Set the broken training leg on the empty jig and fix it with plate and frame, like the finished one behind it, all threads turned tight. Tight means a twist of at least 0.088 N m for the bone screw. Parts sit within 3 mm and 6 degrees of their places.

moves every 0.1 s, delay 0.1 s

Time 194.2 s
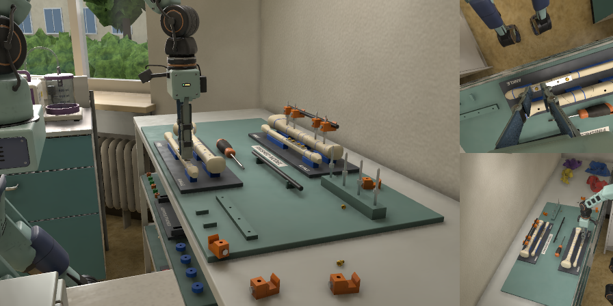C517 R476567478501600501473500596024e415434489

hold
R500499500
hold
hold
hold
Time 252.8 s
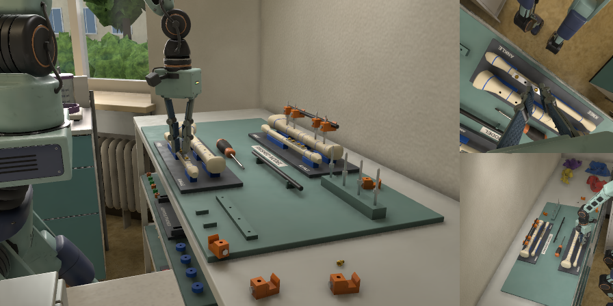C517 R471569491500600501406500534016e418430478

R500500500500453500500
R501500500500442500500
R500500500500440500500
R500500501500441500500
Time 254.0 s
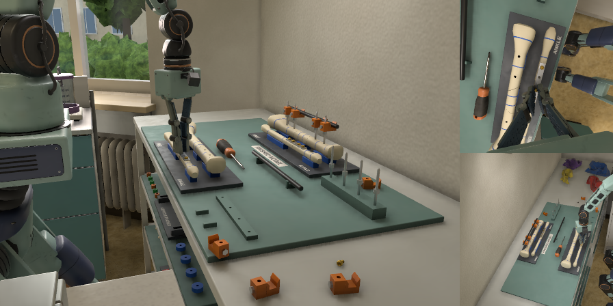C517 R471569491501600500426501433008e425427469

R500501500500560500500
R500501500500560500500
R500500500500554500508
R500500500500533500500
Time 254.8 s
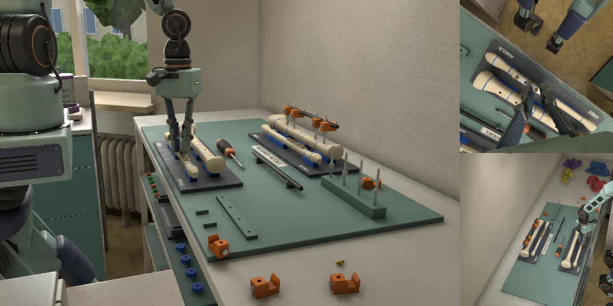C517 R471569491500600500406500534016e418430478

R500500500500452500500
R501500500500442500500
R501500500500440500500
R500500501500440500500
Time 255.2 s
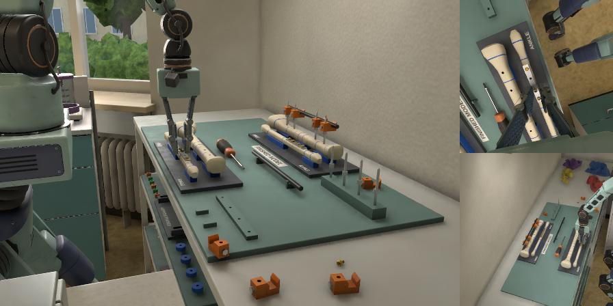C517 R471569490500600500406500466016e422428473

R500501500500445500492
R500501500500466500500
R499501500500488500500
hold
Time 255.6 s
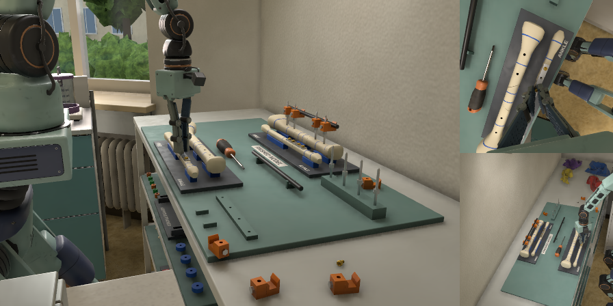C517 R472569491501600500445501416008e426427468

R499500500500504500500
R499500500500525500497e494502508
R499501500500547500500
R500501500500557500500
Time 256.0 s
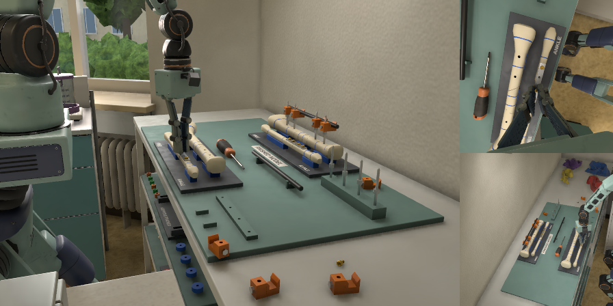C517 R471569491501600500426501433008e425427469

R500500500501559500500
R500500500501559500500
R500500500500556500500
R500500500500535500500
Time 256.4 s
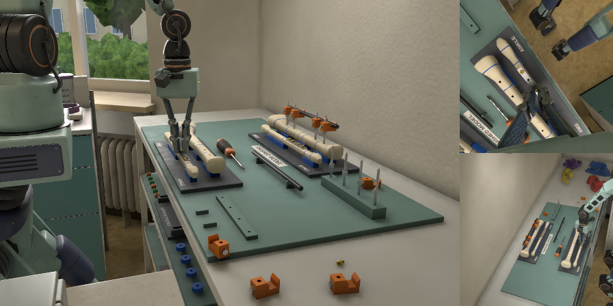C517 R471569491501600501401500514007e421429475

hold
R501500500
R501500500500500500500
hold
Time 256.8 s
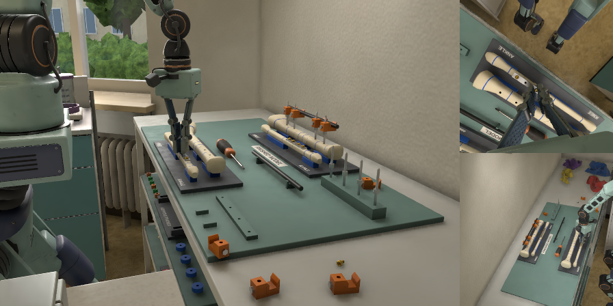C517 R471569491501600501406500534007e419430477

R500500500500500500508
hold
hold
hold
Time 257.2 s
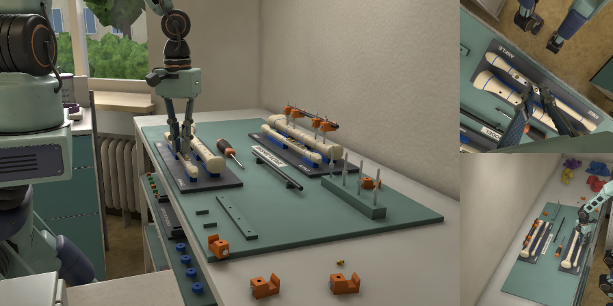C517 R471569491501600501406500534015e419430477

R500501500500496500500
R500501500500475500500
R500500500499453500500
R500500500499442500500
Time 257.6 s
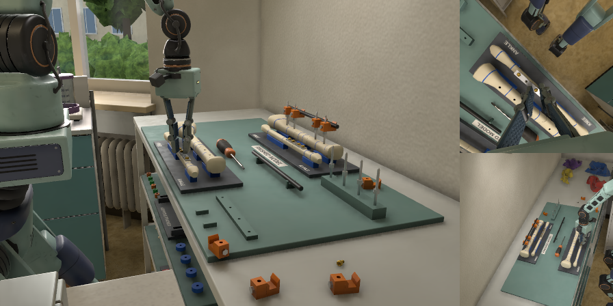C517 R471569490501600501400501510015e420429476

R500500500500441500500
R500500500500441500500e510497488
R500501500500444500492
R500501501500466500500
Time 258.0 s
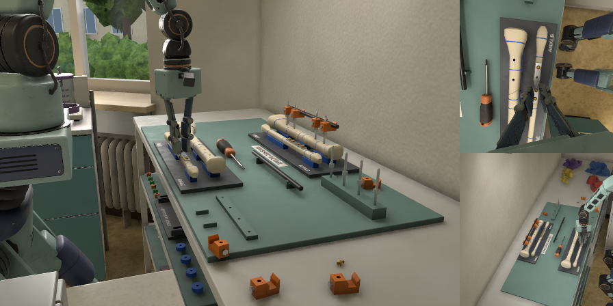C517 R472569490501600500430501429015e424427470

hold
hold
R499500500500504501500
R499500500500525501500
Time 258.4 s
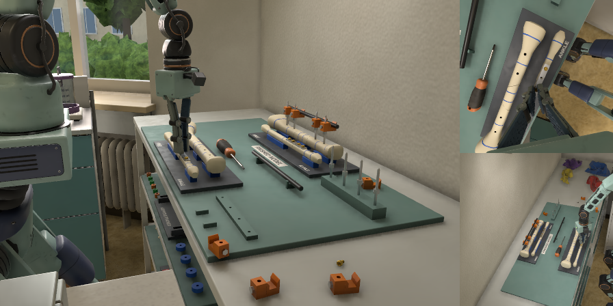C517 R471569491501600501445501417008e426427469

R499500500500547500500
R500500500500557500500
R500501500500560500500
R500501500500559500500
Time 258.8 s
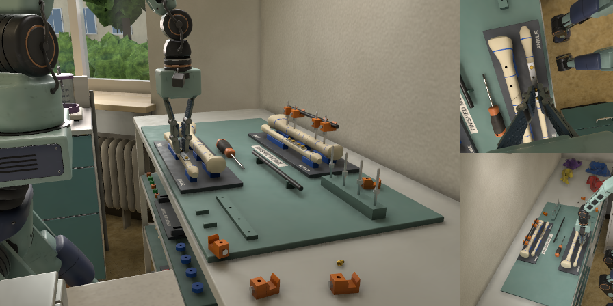C517 R471569491500600501404500471008e423428472

R500501500500555500508e486507517
R500501500500534500500
R500501500500512499500
hold
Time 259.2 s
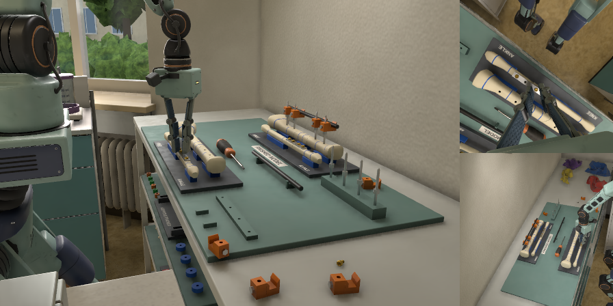C517 R471569491500600501406500534016e418430478

R501501499500495500500
R501501499499474500500
R501500500499452500500
R500500500500442500500
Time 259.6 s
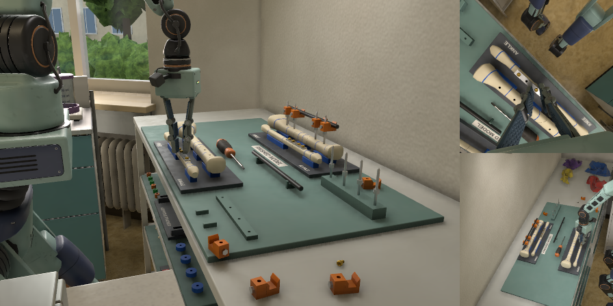C517 R471569491501600500401501510016e419430477

R500500500500440500500
R500500500500440500500
R500500501500444500492
R500501500500466500500
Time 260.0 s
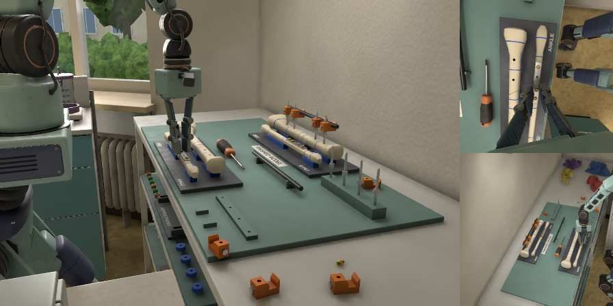C517 R471569491501600501430501429016e424427470

R500501500500488500500
hold
R500500500500504500500
R500500500500525500500
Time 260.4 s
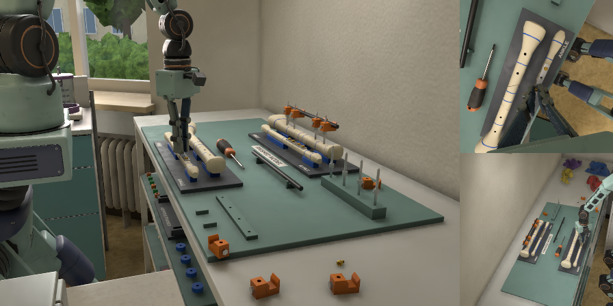C517 R471569491501600501445501417008e426427468

R500500500500548500500
R500500500500557500500
R500500500500559500500
R500501500500559500500e487506518
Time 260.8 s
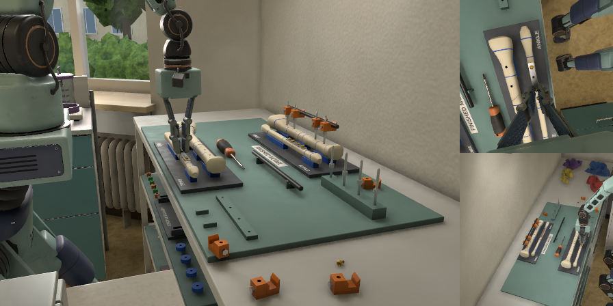C517 R471569491501600500404501471008e423428472

R500501500500556500507
R500500500500534500500
hold
hold
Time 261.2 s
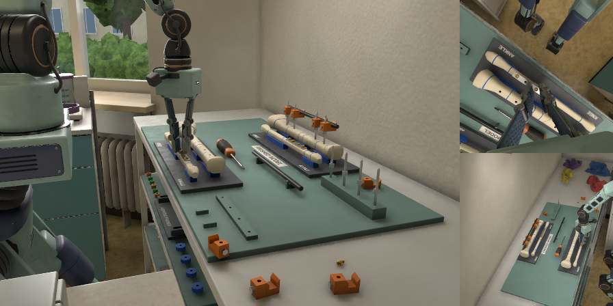C517 R471569491500600501406500534016e418430478

R500501500500496500500
R500501500500475500500
R500500500500453500500
R500500500500443500500
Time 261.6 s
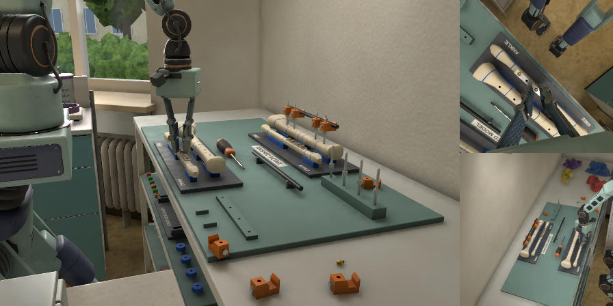C517 R471569491500600501400500510015e419429477

R500500500500440500500
R500500500500441500500
R500500500500445500484
R499501500500465500500
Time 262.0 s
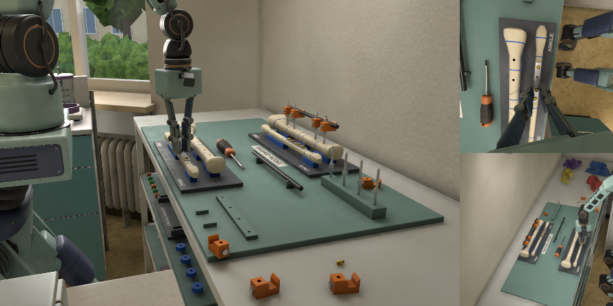C517 R472569491501600500430501429016e424427470

R499501500500488500500
hold
hold
hold
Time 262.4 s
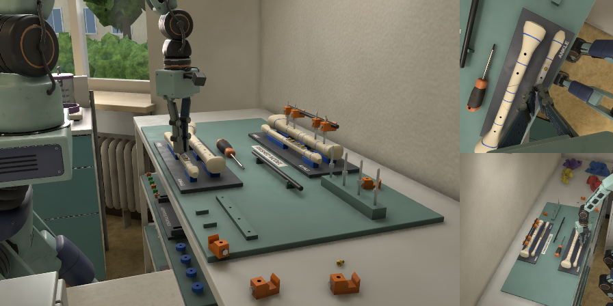C517 R471569491501600501446501416007e426427468

hold
hold
R500500500500521500500
R500500500500542500500
R500501500500549500500
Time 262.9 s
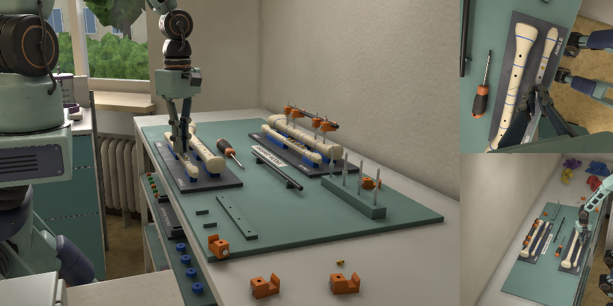C517 R471569491501600501429501430007e425427469

R500501500500547500500e490504514
R500500500500536500500
R500500500500523500500
R500500500500499500500
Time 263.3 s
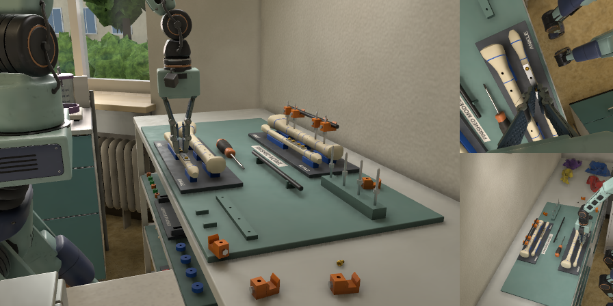C517 R471569491500600501401501483007e422428474

hold
hold
hold
hold
R500500500500507500500
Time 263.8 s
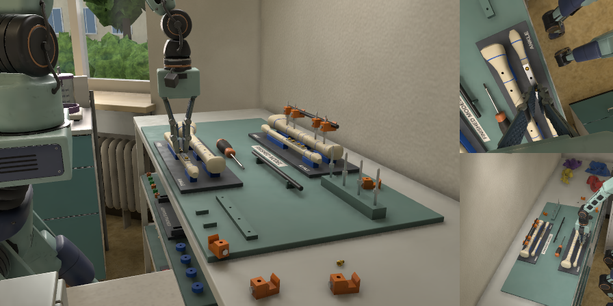C517 R471569491500600501402501479007e422428474

R500500500500515500500
R500500500500519500500
R500500500500495500500
hold
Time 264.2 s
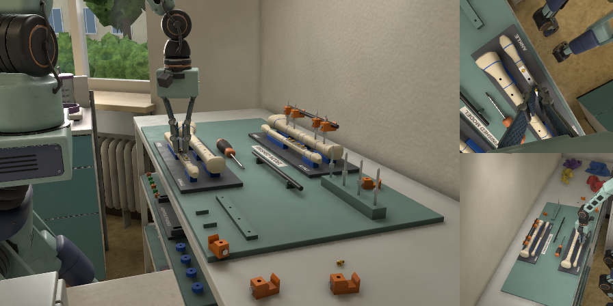C517 R471569491500600501400500496007e421429475

R500500500500494500500
hold
hold
R499500500500500500510
R499500500500500500508
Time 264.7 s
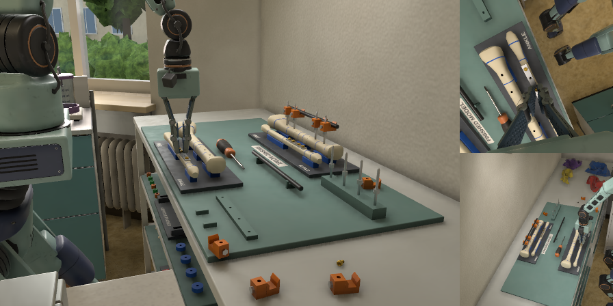C517 R471569491501600501401501484007e422428474

R500500500
hold
hold
hold
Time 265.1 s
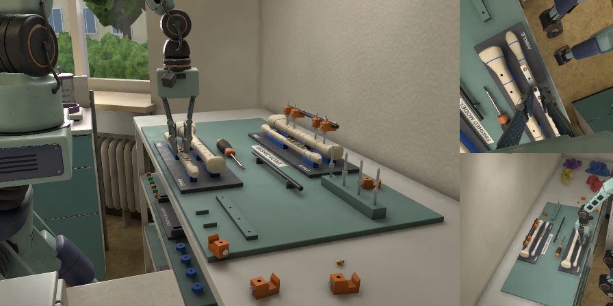C517 R471569491501600501401501484015e421428474

R500491499500497500500
R501482498500491500509
R501483496500476500500
R502489495500460500500
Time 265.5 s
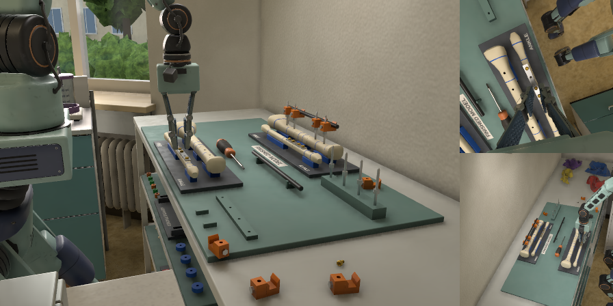C517 R471565490501600501402501478018e420426470

R502493494499453500500
R502496494499450500500
R501498495500449500500
R502499495500449501500
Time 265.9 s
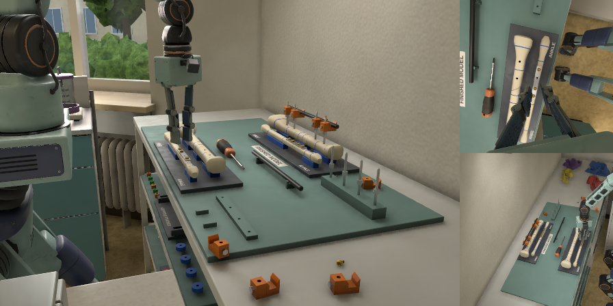C517 R472561488501600500437501422024e422424463

R502500495499450500500
R502500496500449500500
R501500496500450500500
R501500495500449500500
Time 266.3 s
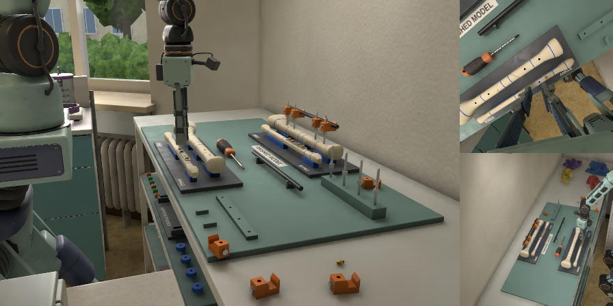C517 R473561486501600500509500400024e424423458

R501501496500448500500
R501501496500449500500
R501501495499450500500
R501500495499450500500e502500497
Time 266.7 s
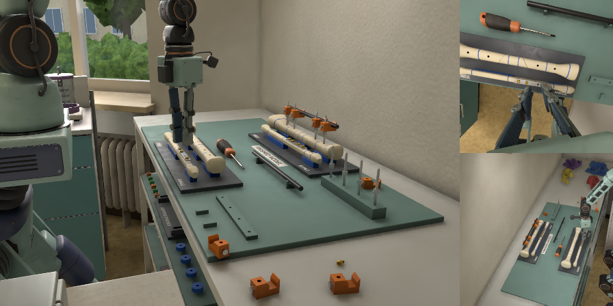C517 R474561484501600501576500435024e427422455

R501500496500449500500e502500497
R501501496500449500500
R502501495500449500500
R502501495500450500500
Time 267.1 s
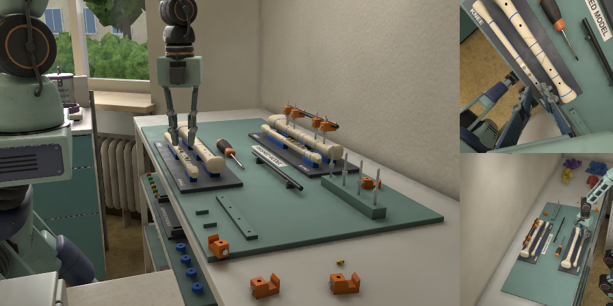C517 R474562482501600501600499506024e428422453

R502502495500448500500
R502502495500450500500
R502503495500453500500
R502503495500458500500
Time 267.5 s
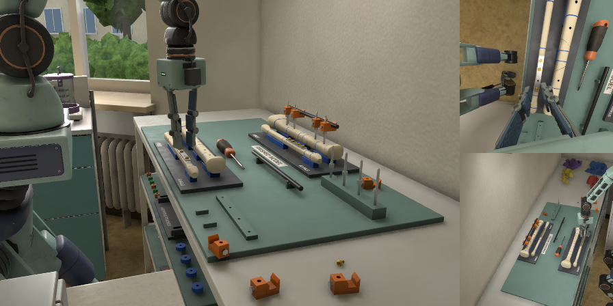C517 R475562480500600501568499574024e430422450

R501505496500469499500
R500506497500479500500
R500504498500490500500
hold
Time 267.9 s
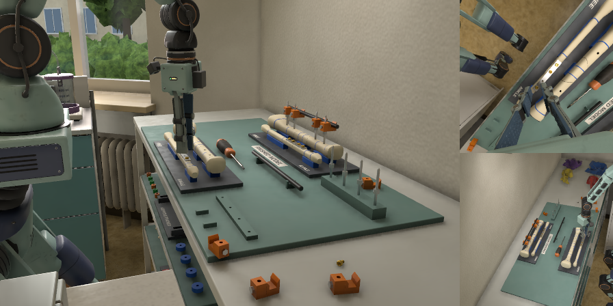C517 R475564478501600501525499597024e433423449

hold
hold
hold
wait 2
R500505500500500500492
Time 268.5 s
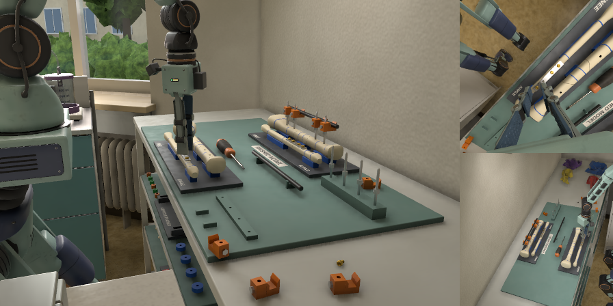C517 R476565478501600501523499597024e433423449

R501509500
R501510500
R501508500
R500505500
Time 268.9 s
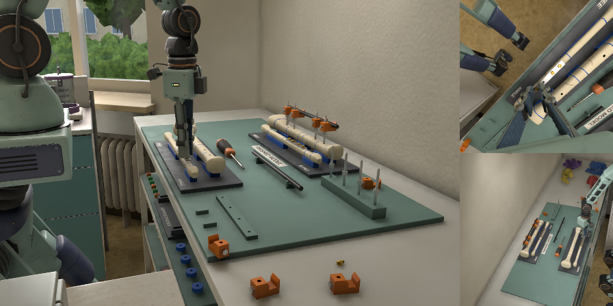C517 R476568478501600501523499597016e436424450

hold
R500501500500500500492
R500501500500500500492
R500500500500500500489
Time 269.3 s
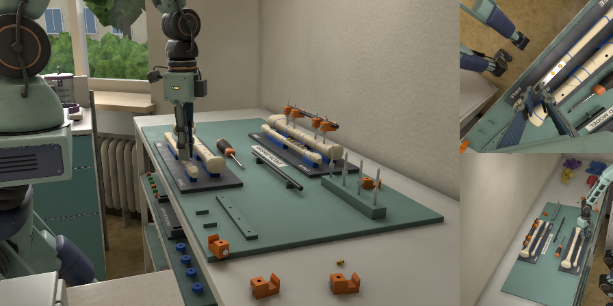C517 R476569478501600501523499597011e437424451

hold
hold
hold
hold
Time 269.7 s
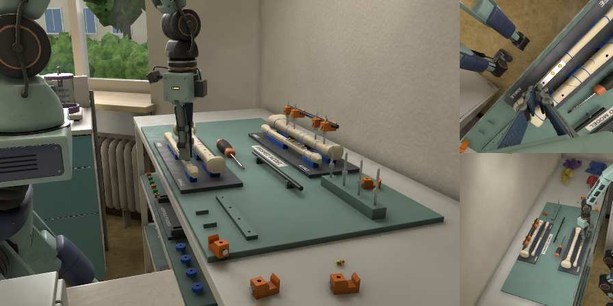C517 R476569478501600501523499597007e437424451

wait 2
R500499500
hold
R500499500
R500499500
R500498500
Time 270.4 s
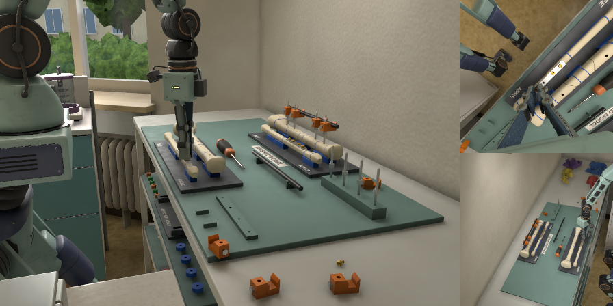C517 R476569478501600501523499597007e436424451

hold
R500500500
hold
hold
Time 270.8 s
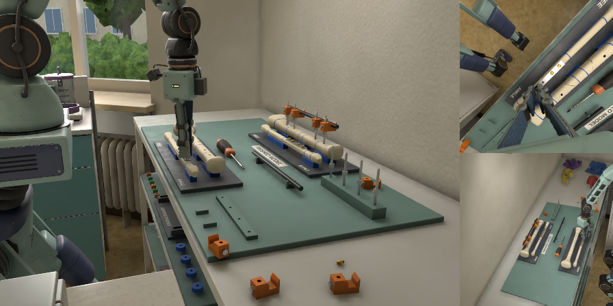C517 R476568478501600501523499597008e436424451

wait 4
R500500500
R500500500500504500500
R500500500500523500500
R500500500500544500500
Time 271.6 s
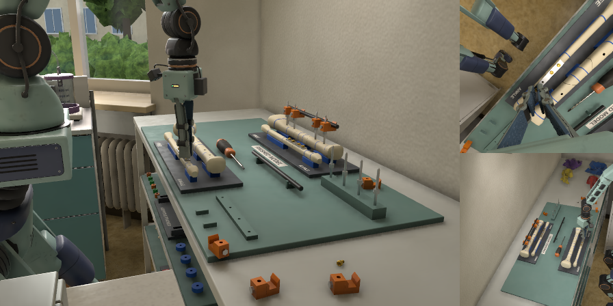C517 R476568478501600501529499596008e436424451

R500500500500554500500
R499500500500555500500
R499500500500556500500
R500500500500555500500
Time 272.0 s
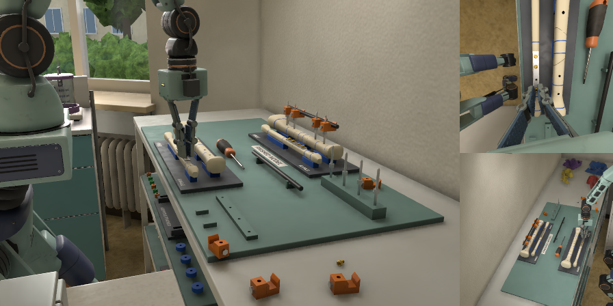C517 R476568478501600501589499545008e434424454

R500500500500555500500
R500500500500556500500e494501512
R500500500500555500500
R500501500500555500500
